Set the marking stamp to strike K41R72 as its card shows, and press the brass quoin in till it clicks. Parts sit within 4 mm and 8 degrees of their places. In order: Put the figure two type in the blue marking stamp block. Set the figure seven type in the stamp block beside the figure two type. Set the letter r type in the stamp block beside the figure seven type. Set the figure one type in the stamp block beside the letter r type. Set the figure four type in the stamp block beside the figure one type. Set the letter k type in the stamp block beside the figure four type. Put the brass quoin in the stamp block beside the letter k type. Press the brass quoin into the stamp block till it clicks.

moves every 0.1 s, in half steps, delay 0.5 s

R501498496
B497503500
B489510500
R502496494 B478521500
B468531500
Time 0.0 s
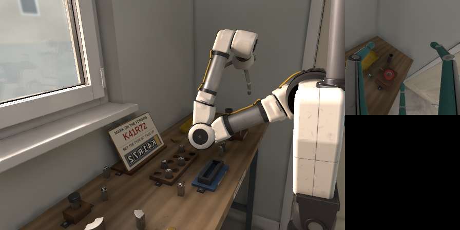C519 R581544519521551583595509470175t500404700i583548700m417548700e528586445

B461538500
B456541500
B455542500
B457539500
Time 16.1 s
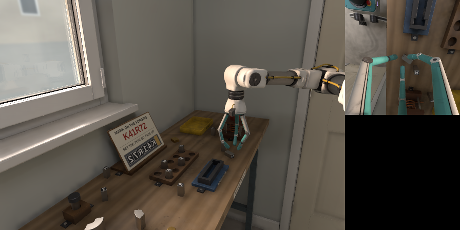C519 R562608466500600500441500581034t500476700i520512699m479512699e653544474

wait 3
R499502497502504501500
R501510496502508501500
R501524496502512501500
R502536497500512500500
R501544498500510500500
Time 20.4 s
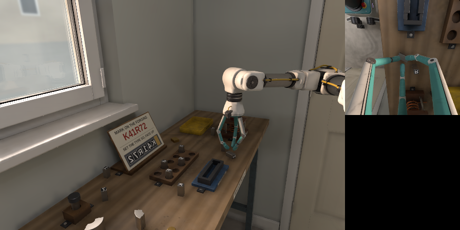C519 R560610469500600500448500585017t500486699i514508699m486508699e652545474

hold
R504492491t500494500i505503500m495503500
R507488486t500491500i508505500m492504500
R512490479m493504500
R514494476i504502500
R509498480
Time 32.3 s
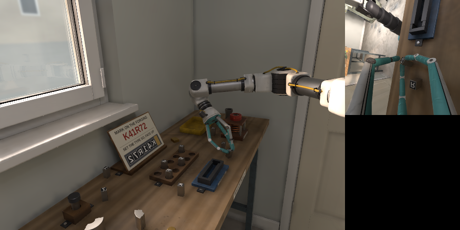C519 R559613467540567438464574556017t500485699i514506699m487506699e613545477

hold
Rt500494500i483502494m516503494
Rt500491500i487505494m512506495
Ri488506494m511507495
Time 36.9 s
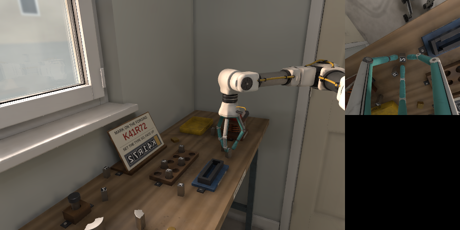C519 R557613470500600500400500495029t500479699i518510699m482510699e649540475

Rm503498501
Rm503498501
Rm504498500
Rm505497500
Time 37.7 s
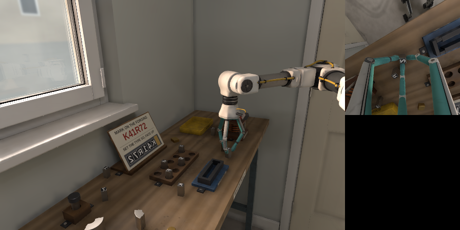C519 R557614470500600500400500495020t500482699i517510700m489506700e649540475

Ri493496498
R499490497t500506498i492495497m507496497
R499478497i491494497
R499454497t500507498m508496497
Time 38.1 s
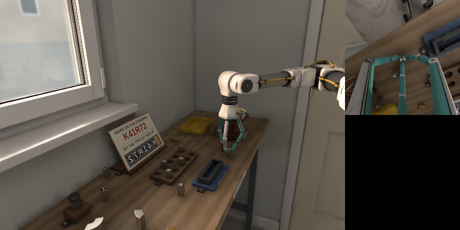C519 R557614470500600500400500495017t500482699i516509699m493504700e649540475

R501426496
R493414486499508502500i491493497e496474502
R484420470499520502500t500508497i490492496m509495496e484476502
R466440443496540502500t500509497i488491495m511495495e467476507
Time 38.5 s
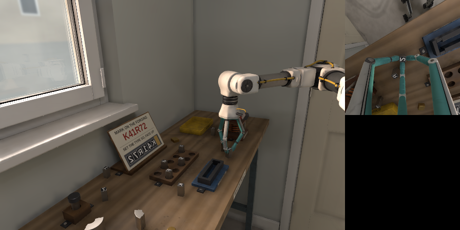C519 R557614470500600500400500495014t500484699i514509699m494503699e649540475

R447464414493564503500e444478508
R429482387492584502500
R418492368489600502500
R412496359487606501500
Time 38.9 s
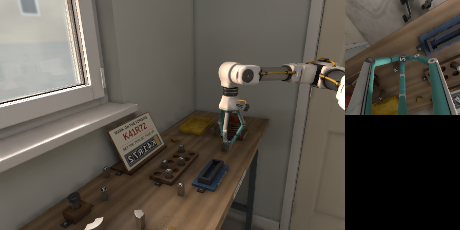C519 R557604469499600500400499497013t500484699i514509699m494503699e649538475

R413498357486608500500
R421506370484598499500e406484500
R435518392487582498500
R456528422490558501500
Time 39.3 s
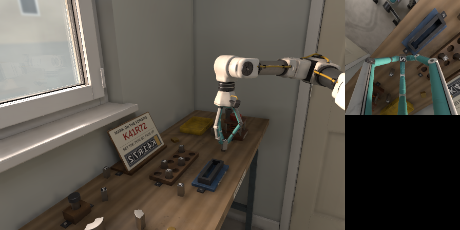C519 R548598456498600497405499531012t500484699i514509699m495503698e641534476

R475530452493536500500
R488526475
hold
hold
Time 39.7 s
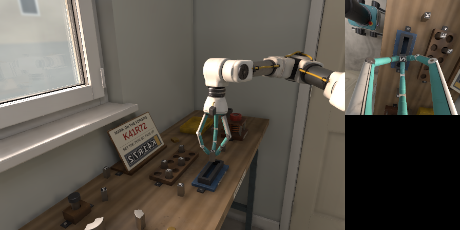C519 R534599434495600492436503577012t500484699i514509699m495503698e623531477

hold
hold
R501500496
R497504493i487490494m509495496
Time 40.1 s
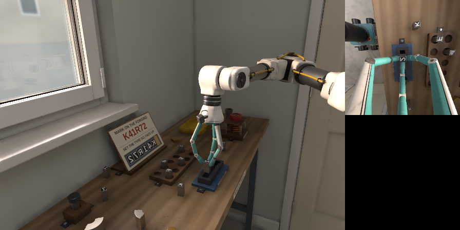C519 R530604426493599490453506588012t500484699i514509699m495503698e615531477

R498508492502498501500
R497512491
R500518493
R499524494499498502500
R499526494
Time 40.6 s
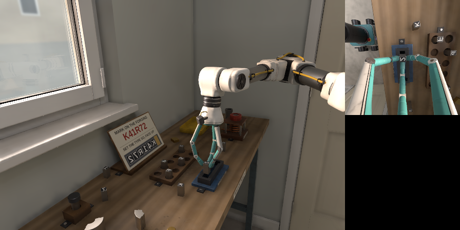C519 R529604426493599489454506588012t500484699i514509699m495503698e615532477

R497524493t500507498i491493496m507497497
R497518491500500500500t500502499i497498499m502499499
R497510491t500499500i501500500m499500500
Rt500499500i501500500m499500500
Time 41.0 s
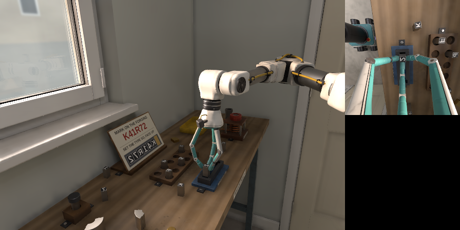C519 R529607425493599490453506588012t500484699i514508699m495502698e614533477

Rt500498500i501501500m499501500
Rt500498500i502501500m498501500
Rt500495500i504502500m494504500
Rm490506500
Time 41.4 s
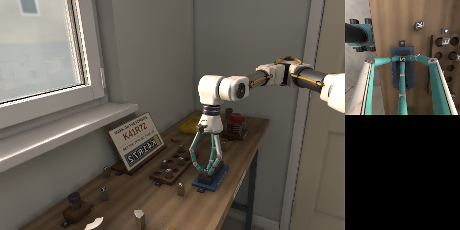C519 R529611425493599489452506588014t500483699i514509699m494503698e614535477

Rt500498501m491506501
Ri500499500m494504501
Ri500499500
R501492498t500499500i501500500m497502500
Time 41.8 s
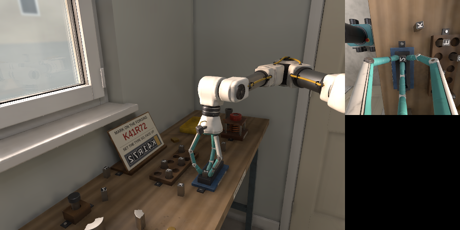C519 R528611424493599489453506588019t500481699i516510699m492504699e613535477

R501482496
R493466496502496501500
R480452491502490501500t500499500
R453452488504478501500
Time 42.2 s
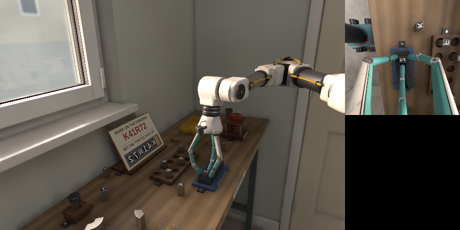C519 R528611424493599489453506588031t500478700i519511699m482510699e613535477

R423466482504466501500e419478481
R391482475509450501500e391480472
R365490467508438503500
R349494463509430504500
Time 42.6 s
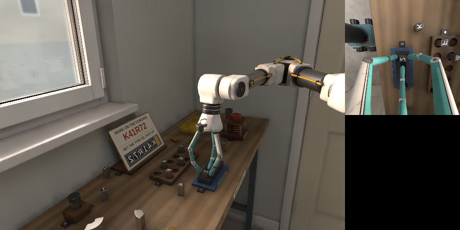C519 R528609424493599489452506587034t500477700i520511699m480512699e613534477

R343498462511428502500
R340498462511426502500
R339498464511426502500
R340498462509424504500e362506400
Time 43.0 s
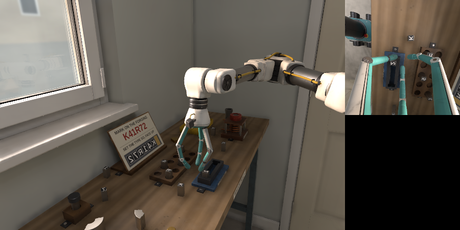C519 R516604422494599491436503576034t500476700i520512699m479512699e602531474

R340498462508424503500e365504385
R340498462509424501500
R341496463509426501500
R355502468509432501500
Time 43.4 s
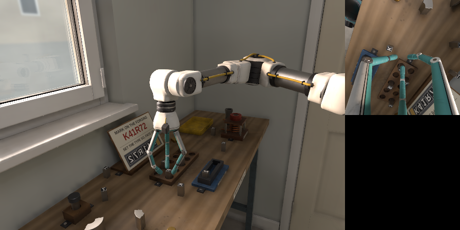C519 R491603417497600494411500546034t500476700i520512699m479512699e578530464

R378510471506442502500
R411520479504456501500
R442524485504472501500
R471520493503484502500
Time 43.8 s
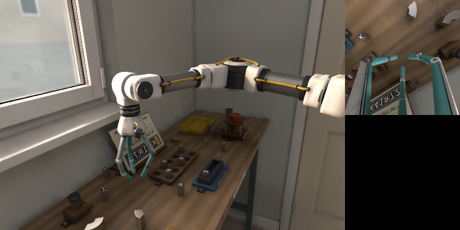C519 R465604411499600497400499506034t500476700i520512699m479512699e556531446

R488514497
hold
R500500500
hold
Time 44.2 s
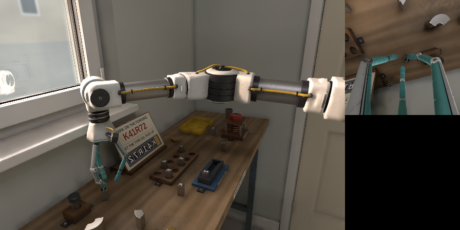C519 R445606407500600499404500474034t500476700i520512699m479512699e537535417

hold
hold
hold
hold
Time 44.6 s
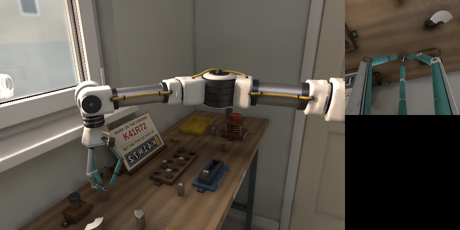C519 R443608407500600500404500470034t500476700i520512699m479512699e536536415

R504498498
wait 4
R503502495
R503510495
R503520495
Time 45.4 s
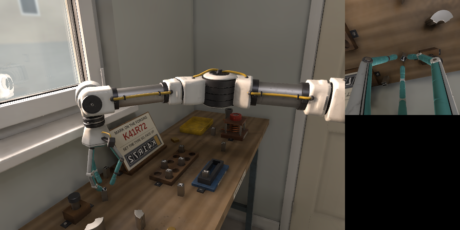C519 R443608407499600500404499470034t500476700i520512699m479512699e536536415

R501528496501500498500t500503500i498499500m502499500
R501528496t500506500i496498500m504498500
R502524494
Rt500506500i496498500m504498500
R504506498500500500500t500506500i496498500m504498500
Rt500506500m504498500
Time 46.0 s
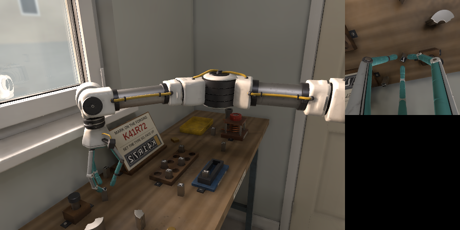C519 R443610407499600500404499470034t500476700i520512699m479512699e536537415

Rt500506500i501500500m499500500
R502498497t500506500i501501500
Rt500503499i495498499m505497499
Rt500505497i489494497m511494497
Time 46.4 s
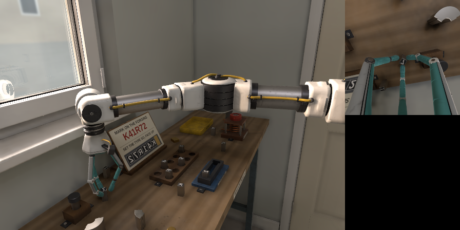C519 R443614407500600501404500470024t500483700i516509699m483510699e535540414

Rt500506497i487493496m513493496
Rt500507497
hold
Rm512495496
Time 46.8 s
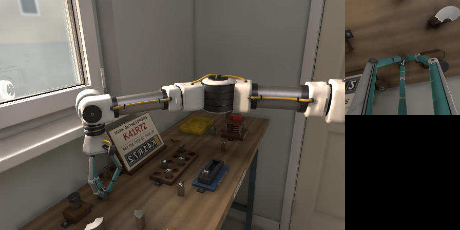C519 R443614407500600500404500471019t500490700i516509699m484509700e535540414

Ri488494496
Rm513494495
Rt500507497i487494495
R502490497
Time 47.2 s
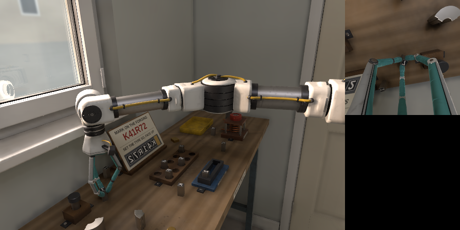C519 R443614407500600500404500471014t500492698i514507699m486507699e535540414

R502478497
R504456498e498472489
R504428498e499460487
R514416500500498500500
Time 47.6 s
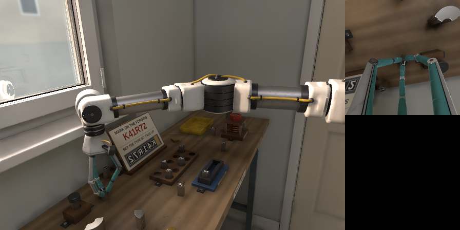C519 R443614407500600500404500471013t500492698i514507699m486507699e535540414

R533420505499492502500
R562442512497486501500
R594464525497478501500
R626482531496472502500e594490654
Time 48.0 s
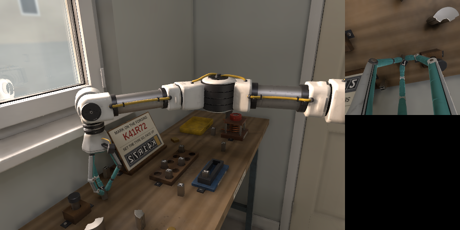C519 R443612407500600500404500471013t500492698i514507699m486507699e535538414

R649490537496466502500t500506498i486493495m513493495e615492659
R664494540495462504500e631494653
R671496540494460501500
R673498539494458501500
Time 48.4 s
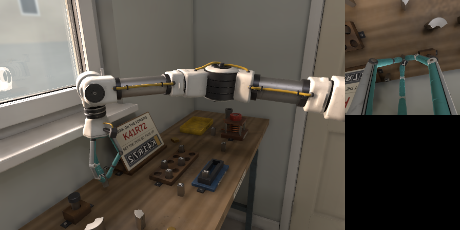C519 R446600407500600500405500467013t500492698i514507699m486507699e539531421

R673498539494458501500
R672500541496458502500
R672498541496458502500e659510583
R668498541496460502500
